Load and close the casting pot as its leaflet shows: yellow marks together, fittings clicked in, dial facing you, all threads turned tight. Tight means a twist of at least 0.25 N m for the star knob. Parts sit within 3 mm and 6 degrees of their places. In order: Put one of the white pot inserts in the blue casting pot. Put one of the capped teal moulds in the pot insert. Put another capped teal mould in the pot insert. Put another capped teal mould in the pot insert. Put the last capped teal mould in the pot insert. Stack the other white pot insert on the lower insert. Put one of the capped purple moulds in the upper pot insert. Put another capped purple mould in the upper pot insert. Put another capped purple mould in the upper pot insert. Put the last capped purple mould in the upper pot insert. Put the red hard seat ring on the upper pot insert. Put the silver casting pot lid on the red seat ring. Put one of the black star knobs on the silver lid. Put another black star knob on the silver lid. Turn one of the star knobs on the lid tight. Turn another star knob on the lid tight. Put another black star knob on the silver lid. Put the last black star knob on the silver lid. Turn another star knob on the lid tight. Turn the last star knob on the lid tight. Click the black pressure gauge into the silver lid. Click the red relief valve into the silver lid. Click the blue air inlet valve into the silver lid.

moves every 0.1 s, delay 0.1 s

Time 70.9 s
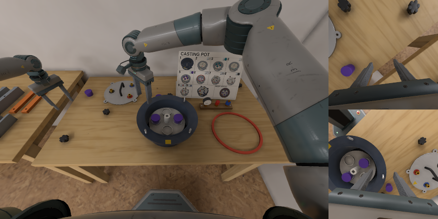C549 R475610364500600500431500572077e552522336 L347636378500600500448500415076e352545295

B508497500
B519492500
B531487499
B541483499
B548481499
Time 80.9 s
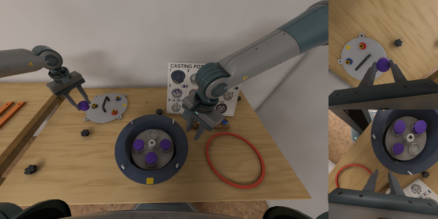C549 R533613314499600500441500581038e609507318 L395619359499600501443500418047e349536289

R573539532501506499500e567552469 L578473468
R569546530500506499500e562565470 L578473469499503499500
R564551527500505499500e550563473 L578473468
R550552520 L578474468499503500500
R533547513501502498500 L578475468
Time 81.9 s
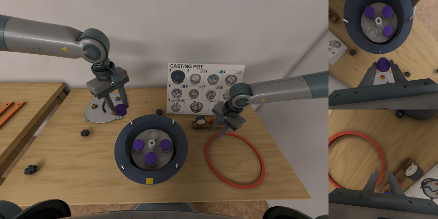C549 R569641330500600500449500586038e641537303 L456600335499600501438500422047e376515314

L576521469499502499500e577496542
L563539474e569513540
L547554480e557529536
L528559487e537538528
L513552493e521536519
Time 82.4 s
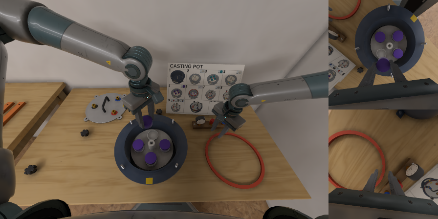C549 R569642330500600500449500586038e640537303 L483610324499600500436499423047e404514330

L504535497
L500518498
hold
hold
hold
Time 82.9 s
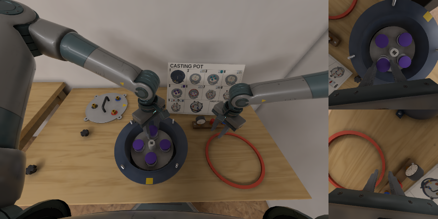C549 R569641330500600500449500586038e641537303 L487624323500600500436500423047e410523335

hold
hold
hold
R498499499 L498500499
L497500499
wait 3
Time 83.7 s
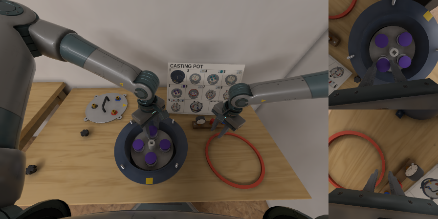C549 R569641330500600500449500586038e640537303 L486624323500600500436500423047e409524335

hold
R498508499e501511502 L500506500
R498517499e501521503 L500513500
R498523499e500526504 L500517500
R499523500e498521505 L500516500
R499515499
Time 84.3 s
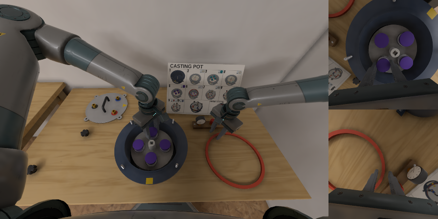C549 R568647330500600500449500586038e640542304 L486628323500600499436499423047e410526336

L499504499
L499501499
R499500499501500500462 L499500499501500500510
L499500499
hold
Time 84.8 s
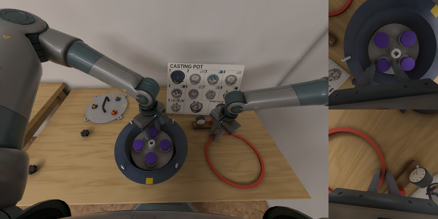C549 R568650330500600500449500586011e640545304 L486630323500600500436500423057e410528336

hold
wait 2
R498483500500501500500 L499481499
R494466500 L498461500500501500500
R483445501500502500500 L490441506500505500500
R472432500499503500500e484461510 L479433514500510500500e465462475
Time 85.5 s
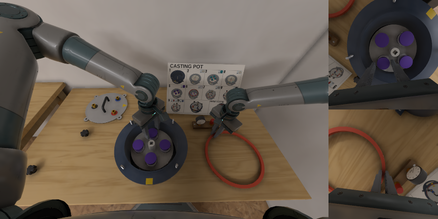C549 R567644330500600501449499586011e640544303 L486624323500600500436500424057e409525335

R460426502499504500500e474455518 L462442527500515500500e449473470
R452426503499504500500e466452523 L447457539499517500491e440489468
R445431503499503499500e458454526 L436477547499519500500e437506470
R440437504499503499500e450457529 L432492550500519500500e441516471
R431449504500503500500e440462534 L430504551500520500500e448523473
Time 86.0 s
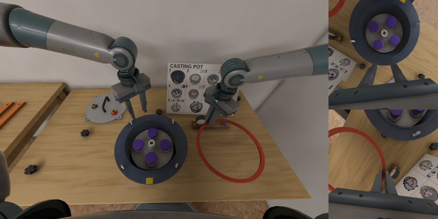C549 R551617332500600500454499589012e632527309 L469605337500600500421500439048e391516324

R424461504500504500500e432469536 L430511551500520500500e455525476
R418473504500504500500e424477538 L430516551500520501500
R415481505e419483536 L431519551501519501500
R414487506500503500500e417489533 L431521551501519501500
R414491506500503501500e416494528 L432521551501519501500
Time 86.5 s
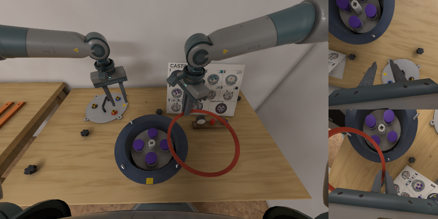C549 R521603334501600500459500591011e605513323 L442610357501600499407500462048e372525314

R414493506500504501500e416497523 L432521551501520501500
R414496505500504501500e417501518 L433522551502520501500
R418503505500503501500e419507514 L435526550502518501500
R426511505500502501500 L439530547502515501500
R447518503 L453535536501510501500
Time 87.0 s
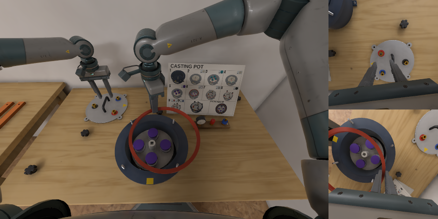C549 R487602337501600500464500593011e571511332 L416619377501600499401501488048e366534310

R469521502 L469535524
R488519501 L485526512
R498515500
R501509500
hold
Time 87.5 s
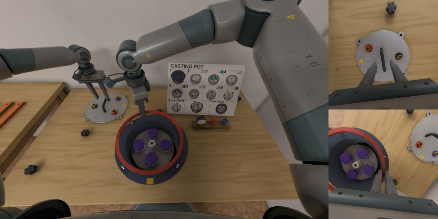C549 R475609338500600501464499593011e557517334 L405630385501600499400501494048e367541312

R501501499
R501499499499500499500
hold
L501499499
hold
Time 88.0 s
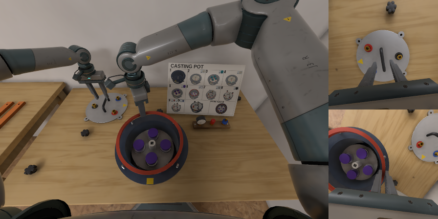C549 R475610338500600500464500593011e557518335 L405630386500600500400500494048e367541312

hold
R502498499499500500500
R503499498 L503498499
hold
R503499498
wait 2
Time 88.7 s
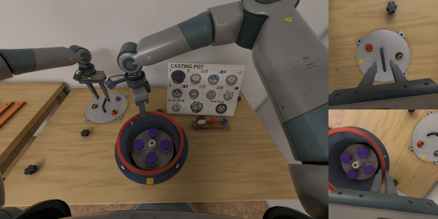C549 R476610338500600500464500593011e557518335 L406630386500600500400500494048e367541312

hold
R502508498497500499500 L501507499
R503517498495500498500 L502516499
R503525498495500498500 L502524499
R502526499 L502527500
R502522499 L501524500
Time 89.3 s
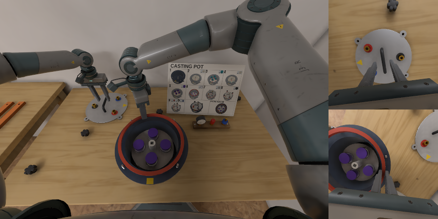C549 R476616338502600496464504593011e557522336 L406635386500600500400500494048e367543313

R501516498 L501520499
R501508498499500500500 L501512498
hold
hold
R501501499500500500511 L501499499501500500460
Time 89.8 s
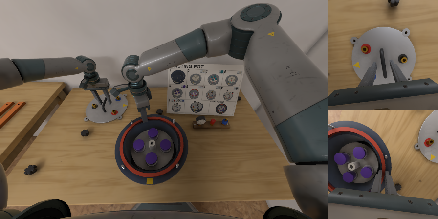C549 R477621338502600495464505593011e556526337 L406642386500600500400500494048e368547314

L501499499500500500460
L501499499500500500460
L501499499500500500486
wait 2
R505484500500505500500e504488497 L501491500
R513468504501512500500 L502483499500501500500
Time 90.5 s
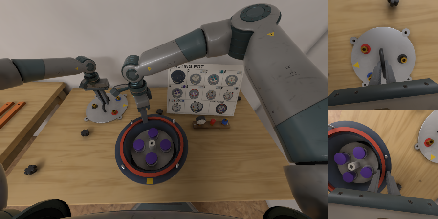C549 R477621338502600495464505593023e556526337 L406642386500600500400500494013e368547314

R531455512501523499500 L503473498500502500500e501486500
R549453518501533499500 L506463496500505500500
R565460523501539499500 L512455490501510500500
R573468527501542499500 L518447484501515500500
R576474529501543498500 L523446479501519500500
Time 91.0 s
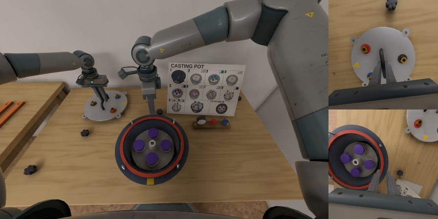C549 R489607343501600496495504600022e570514333 L407634384500600499400500499013e368542312

R576477530501544498540e558483481 L526447475500521500500
R576477530501544498500e554483478 L528450472500522500500
R577477530501544498500 L530452471500522500500
R577478530501544498500 L532453470500522500500
R578477530502543498500 L533456468500522500500
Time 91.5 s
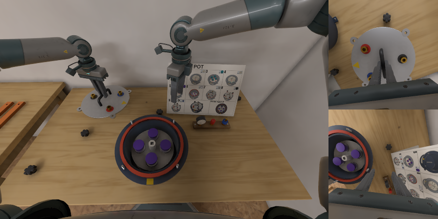C549 R519598355501600496553503585062e594507325 L417616375500600500404500528013e365534309

R577478530502543498500 L535458467500522500500e503481498
R577478530501543498500 L536461465500522500500e505482500
R577478530501544498500 L538465463500522500500e507483502
R577478531501544499500 L540469462500522499500e509482503
R577478530501544499500 L541475461500522499500e512484506
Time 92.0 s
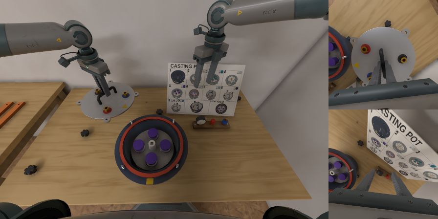C549 R549589368501600497592500540062e611504315 L430602363500600500417500556013e365527307

R577478530502543499500 L542479460500522500500e513485508
R577478530502543498500e518506490 L542484459500522500500e516488511
R577478530501543498500e515510495 L542487458500522500500e519489513
R577479530501543498500 L543490458499522500500e522490516
R577480531501543499500 L543491458499522500500e524489517
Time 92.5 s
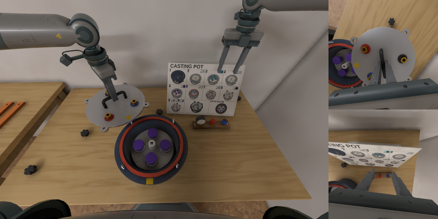C549 R579581381500600498598499480062e621505308 L446595347500600501438499578013e369521310

R577482531501543499500e501516508 L543492458499522500500e527489519
R576487530501543499500e496520514 L543492458500522499500e529488519
R573499529501543498500 L543493458500522499500e534489520
R568514527501542498500 L543493458500522500500e536488521
R553537521501542498500 L543494458500522500500e541488522
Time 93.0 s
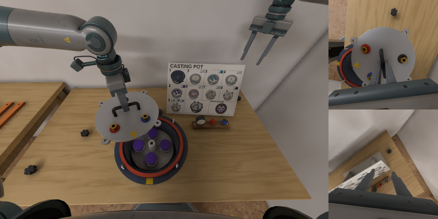C549 R609575394499600498569499428062e623510310 L463594331500600500465500594013e379517317

R537558515501541498500e501542516 L542495458500522500500e544488521
R525574509501537498500 L542498458499520499500e547490521
R518581507502531499500 L541502459499516500500e549493522
R514582505502520499500 L536509464499511500500e546496520
R509583503 L527515472e540503518
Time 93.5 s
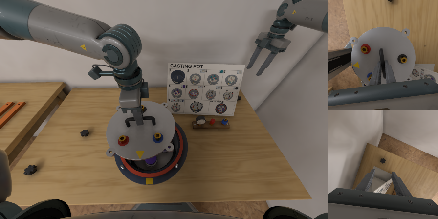C549 R625597400500600498522499402062e623525315 L479594315500600500493500600013e397512326

R505582501 L516516482e525507513
R501579500 L507513491e512510509
R499568499 L501509496e503509505
R499554499 L499506498e501507503
R500533498 L499503498e499505502
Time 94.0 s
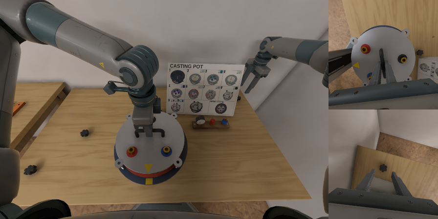C549 R628629402500600499513499401062e623542318 L486601308500600500499500600013e408514331

R499516498 Le500502500
hold
hold
hold
hold
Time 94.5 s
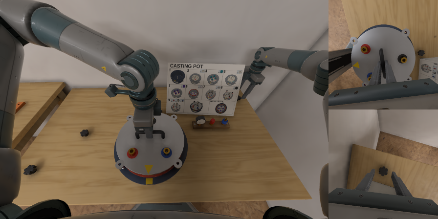C549 R628638402500600500513500401062e623546319 L487603308500600499499501600013e408515332

hold
hold
R498497498 L498495499
R497497498 L497495499
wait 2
R499498498
hold
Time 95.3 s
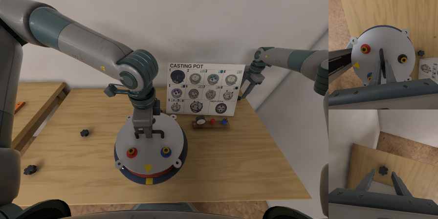C549 R628638402500600500513500401062e623546319 L486603308500600499498501600013e407515331

hold
R499508498 L500501498e500504502
R499518498 L500507499500499499500e502508503
R499525498 L500510499e503510503
R499524498 L500509499e502508502
R499515498 L500504498500500500500e502504501
Le501501500
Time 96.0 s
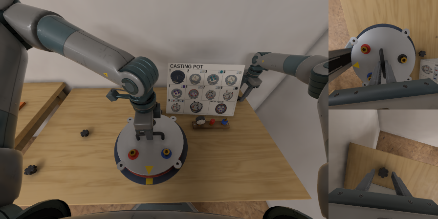C549 R628645401500600500513500401062e622550320 L486607308500600499498501600013e408518333

hold
R499498498500501500460
R499498499500501500460
R499498499500500500460
R499498499500500500490
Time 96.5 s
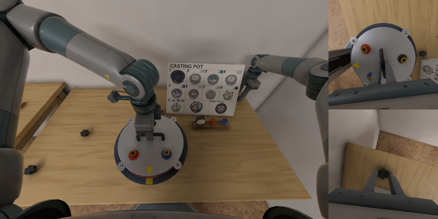C549 R628647401500600500513500401037e622552320 L487608308500600500498500600013e409519333

R499498498500500500490
R499498498500500500490 L499495499
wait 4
L499499498
L499503498
L499506498
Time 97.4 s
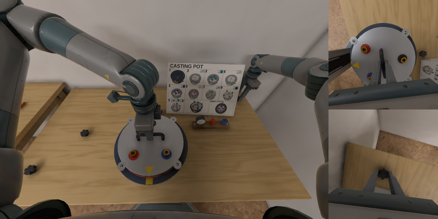C549 R628647401500600499513499401037e622552320 L486608308500600500498500600013e409519333

L499510499500500500526
L499507499
hold
hold
hold
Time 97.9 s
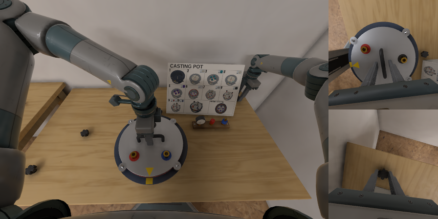C549 R628647401500600499513499401037e622552321 L486612308500600500498500600039e409522334

hold
hold
R499482499 L497483501500489500500e494484493
R499464499 L493467504500477500500
R499440499 L486454510500465500500
R499424497 L477453515500457500500
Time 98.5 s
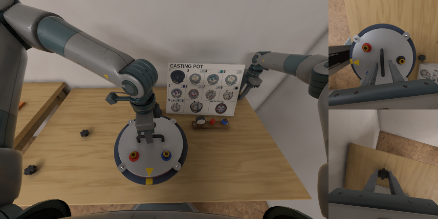C549 R628641401500600499513499401037e622550320 L485606309500600500484500599039e408518332

R498420497500498500500 L468464523500453500500e455480472
R498424498500493500500 L460477529500451500522e451489471
R496435498500480500500 L455492533500451500500e452500473
R495444498499467500500 L453501536500451500500e453506474
R494451497499457500500 L453508536500451500500e458512477
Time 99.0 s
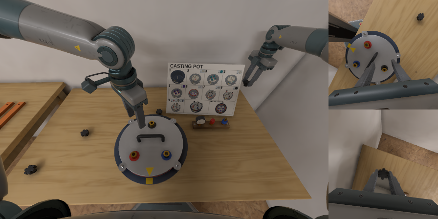C549 R627613402500600500524500403037e625534317 L472595319501600500427501569061e391510322

R493453496500452500500 L453512535500451501500e462513479
R493453496500450500500 L454516534501451501500e466515481
R492454495500450500500 L455519534501452501500e470516483
R492454496500450500500 L456521533501451501500e474517485
R491454496500450500500 L456524533501451500500e477518486
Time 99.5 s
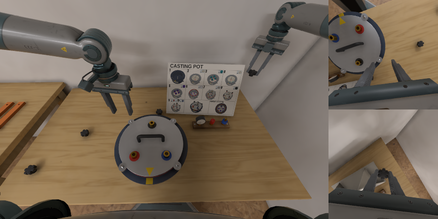C549 R625594401500600500579500438037e625526315 L454601334500600500400500508061e375515313

R491454496500450500500 L456525532501451500500e479518487
R490454495500450500500 L457526532501451500500e480518488
R488455494500450500500 L457527532501451501500e484518491
R485458494500450500500 L458528532500451501500e487518494
R476469491500450500500 L459529531500451501500e489517495
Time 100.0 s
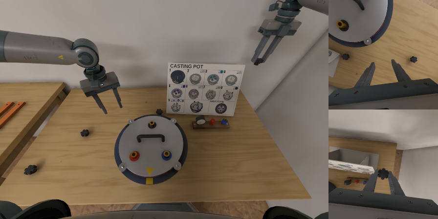C549 R621576399500600500600500503037e623519314 L437611347500600500418500443061e366522307

R467482488500450500500 L459529531501451500500
R461495486500449500500 L459530531501452500500
R459504485500450500500 L459531531501452501500
R459509485500450500500 L460532531501453501500e498517503
R459512485500450500500 L462534529501457501500e500517505
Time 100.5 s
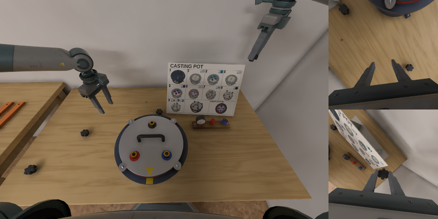C549 R608571395501600500574499567037e624515312 L421624360500600499472499404061e361529305

R459514485499450501500 L466536526501470500500e501518506
R459514485499450501500 L472536521501484500500
R459514485499450501500 L482527513
R459514485500450500500e496506506 L491515506
R459514485500450500500e495506506
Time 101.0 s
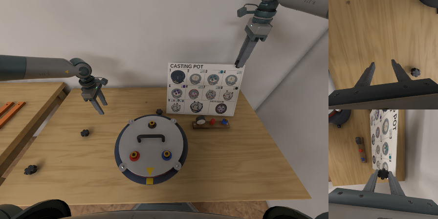C549 R592577390500600500514500599037e626517311 L409638369500600499505499400061e361536306

R459514485500450500500e493506508
R459515485499450501500e491507510 L500499499
R459515485499450501500e491509511
R459515485499450501500
R460514485500450500500
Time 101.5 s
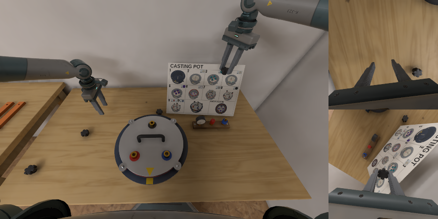C549 R575584384500600500447500585037e624519313 L409638369500600500505500400061e361537307

R460515485500450500500
R460514485500450500500
R459514486500450501500e484509514
R459514486500451501500
R460514486500451501500
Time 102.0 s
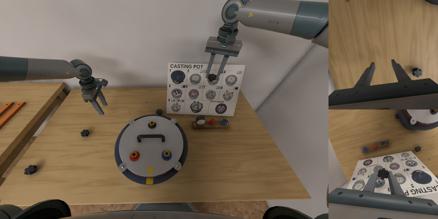C549 R559590379500600500405500531037e620523318 L409638369500600500505500400061e361537307

R460515485500450500500
R460515485500450500500
R460516485500451500500e478511516
R460518485500456500500e476510516
R459520485500462501500
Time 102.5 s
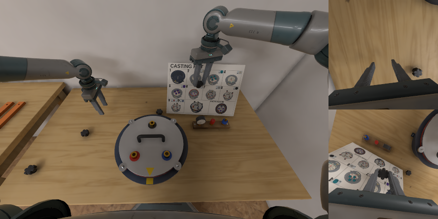C549 R543596374500600500407500464037e613527323 L409638369500600500505500400061e361537307

R461526486500475501500
R465529487
R477523491
R488514494
hold
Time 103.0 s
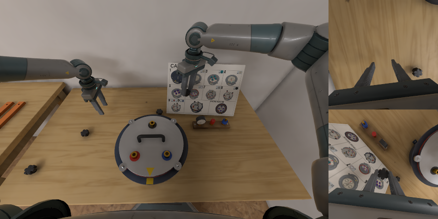C549 R529606369500600500420500439037e605532329 L409638369500600500505500400061e361537306

hold
hold
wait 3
R502499500 L502498499
L503498499
R502500500
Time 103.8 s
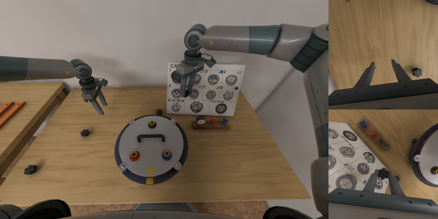C549 R529607369499600500420499439037e604533329 L409638369500600500505500400061e361537307

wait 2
R501499499
hold
B497501500
B488505500
B474512500
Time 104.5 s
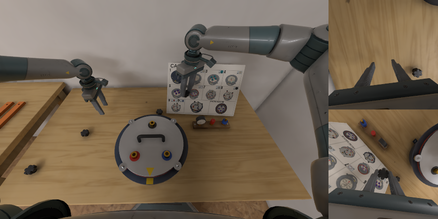C549 R529607369499600500420499439037e604533329 L409638369500600500505500400061e361537306

R500497496501499499500 B459518500
B449522500
B445524501
R500499499 L500499500 B446524501
B453521501
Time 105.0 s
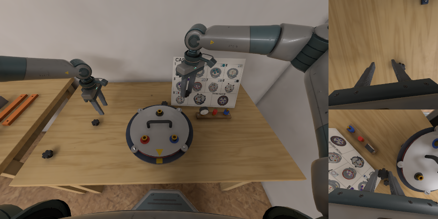C549 R529606369500600500421500439037e604533329 L409638369500600500505500400061e361537307

B464516500
B478510500
hold
hold
hold
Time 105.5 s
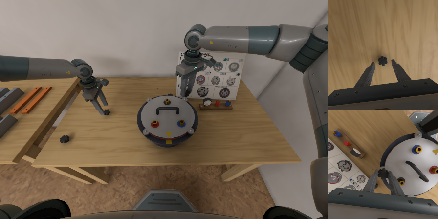C549 R529607370500600500421501439037e605533331 L410638371500600500505500400061e363537309

hold
hold
hold
hold
hold
